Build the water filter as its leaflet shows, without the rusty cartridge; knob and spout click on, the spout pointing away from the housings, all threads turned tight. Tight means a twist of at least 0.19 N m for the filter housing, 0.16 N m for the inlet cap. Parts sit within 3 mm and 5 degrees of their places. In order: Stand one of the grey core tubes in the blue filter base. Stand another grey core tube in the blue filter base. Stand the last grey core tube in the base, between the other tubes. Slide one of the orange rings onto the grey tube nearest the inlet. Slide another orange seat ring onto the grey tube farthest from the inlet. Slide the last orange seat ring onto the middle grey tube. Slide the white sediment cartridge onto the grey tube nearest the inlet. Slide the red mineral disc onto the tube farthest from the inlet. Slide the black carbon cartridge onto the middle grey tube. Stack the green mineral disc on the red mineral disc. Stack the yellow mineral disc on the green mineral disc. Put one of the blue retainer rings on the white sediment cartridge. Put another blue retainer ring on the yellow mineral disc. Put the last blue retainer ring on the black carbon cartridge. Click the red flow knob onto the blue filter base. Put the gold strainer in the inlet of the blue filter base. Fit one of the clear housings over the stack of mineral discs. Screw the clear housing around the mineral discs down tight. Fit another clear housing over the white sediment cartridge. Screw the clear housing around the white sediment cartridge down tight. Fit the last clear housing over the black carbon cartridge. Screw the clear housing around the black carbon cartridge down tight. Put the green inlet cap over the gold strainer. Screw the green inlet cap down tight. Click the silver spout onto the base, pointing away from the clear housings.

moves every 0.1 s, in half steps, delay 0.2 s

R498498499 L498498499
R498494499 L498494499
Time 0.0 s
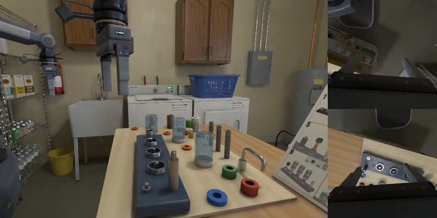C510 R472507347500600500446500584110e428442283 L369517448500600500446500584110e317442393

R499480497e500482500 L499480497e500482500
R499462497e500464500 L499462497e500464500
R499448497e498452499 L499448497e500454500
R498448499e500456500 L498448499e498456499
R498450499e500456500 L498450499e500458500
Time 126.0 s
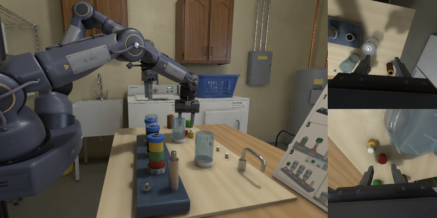C510 R526556454501596529400500503046e471473387 L481523458500600500471500596063e411428457

hold
R496512499
R496528499
R495536496
R497530497
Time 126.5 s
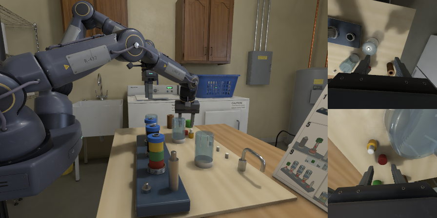C510 R526559454501596529400500503046e471475387 L481523458500600500471500596063e411428457

R497518497
hold
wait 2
R498498499500500500460
R498498499500500500460
R499498498500500500460
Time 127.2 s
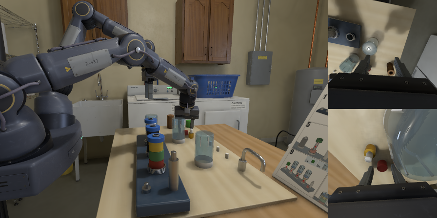C510 R526563453501596529400500503046e472477388 L481523458500600500471500596063e411428457

R499498498
R499498498500500500462
hold
hold
hold
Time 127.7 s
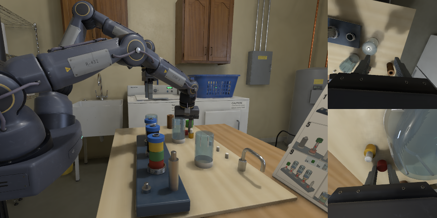C510 R526563454501596529400500503026e472477388 L481523458500600500471500596063e411428457

R499482498
R499454498
R498420499e482464497
R496390499
R495376488500502500500
R492372471500506500500
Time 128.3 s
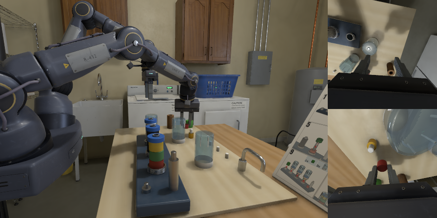C510 R526549454501596529400500503026e469470387 L481523458500600500471500596063e411428457

R482394445500512500500
R475412420500520500500
R469444398500526500500
R466472384500530500500
R464490379499530502500
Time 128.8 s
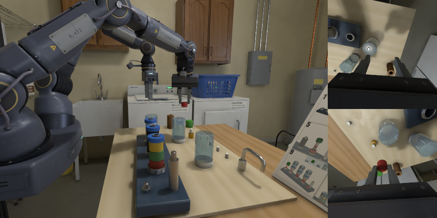C510 R522524438506595529401501517026e460446373 L481523458500600500471500596063e411428457

R464496377498532501500
R464498379498532501500e449448438
R464498379500532500500e447454437
R462496379500530500500
R464496379500530500500
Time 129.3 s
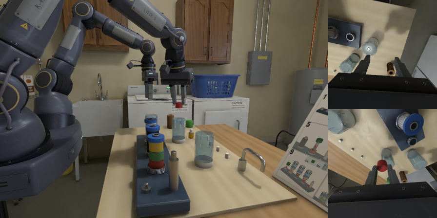C510 R513523407513595527410500544026e446430354 L481523458500600500471500596063e411428457

R464498377498532501500
R464498377498532501500 L498498499
R462498377498532499500
R462496377500532500500
R462498377500532500500
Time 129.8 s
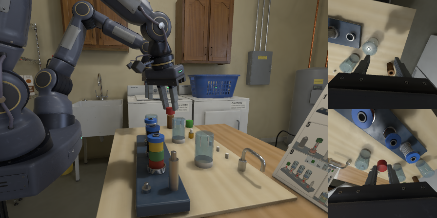C510 R503522375520595522426500567026e432423335 L481523458500600500471500596063e411428457

R464500377499532502500
R465512382498530501500
R468532387498530501500
R471562404498524499500
R480590432498518499500
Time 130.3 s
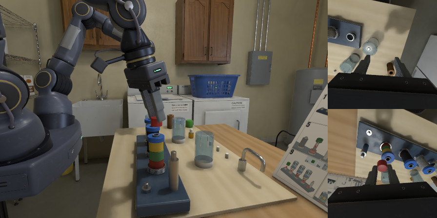C510 R494525344525595516448500585026e419423315 L481523458500600500471500596063e411428457

R487596459498512499500
R493580479
R496552493
R496522499
R498502501
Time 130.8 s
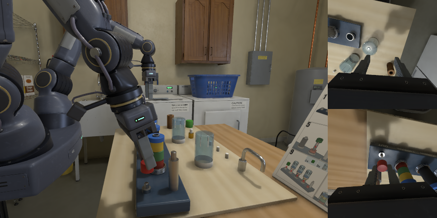C510 R492546334526596513456500590026e433424323 L481523458500600500471500596063e411428457

hold
hold
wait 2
R499500502
R499500504
hold
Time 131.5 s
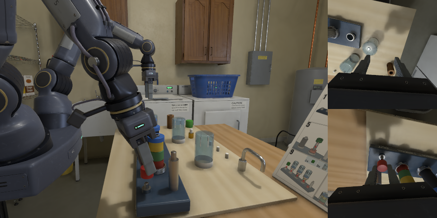C510 R492547334527596513456500590026e434425323 L481523458500600500471500596063e411428457

hold
hold
R497510497503500497500
R495522496504500493500
R493526496504500493500
R496522499501500496500
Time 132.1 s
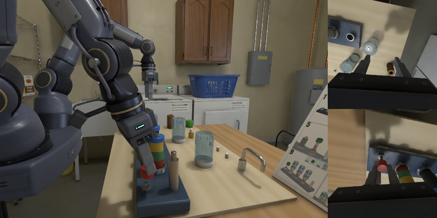C510 R491548334528595514456500590026e436426321 L481523458500600500471500596063e411428457

R498516499
R498510501
R498504499
hold
hold
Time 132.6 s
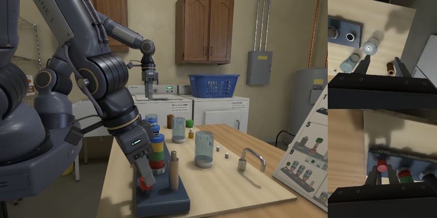C510 R491553334530594515456500590026e439428319 L481523458500600500471500596063e411428457

hold
R498506501
R498514501
R498518501
R498522501
R498524501
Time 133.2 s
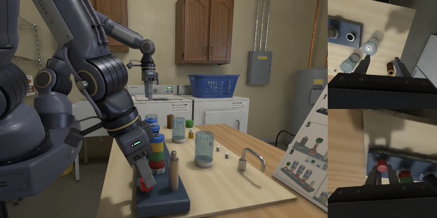C510 R491554334531594515456500590026e440428318 L481522458501600500471500596063e411428457

R498524499
hold
R498518499
hold
hold
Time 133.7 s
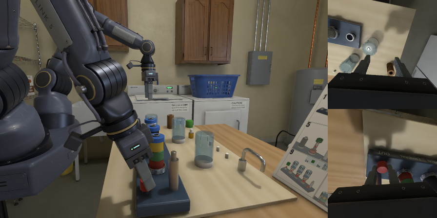C510 R491555334531594515456500590027e441429317 L481523458500600500471500596063e411428457

R498508501
R498502501
R498498501
R498494501
R498492499
